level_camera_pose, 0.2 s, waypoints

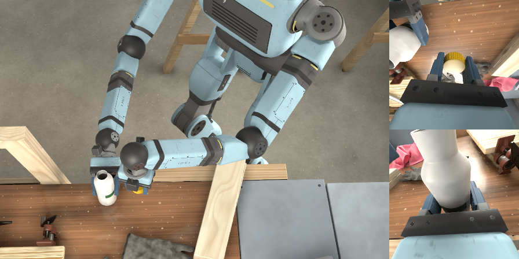R -237 1529 768, 4 12 -99, -100 0 -4, 56. L -129 1448 744, 0 100 0, 97 -1 -24, 40. Camera 1590, 2 84 55, 100 -3 0
R441882442504512401400500496056 L468862436500600500597499476040

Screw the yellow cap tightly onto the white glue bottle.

R441882442504512401400500496046 L462854437500600500599500512001
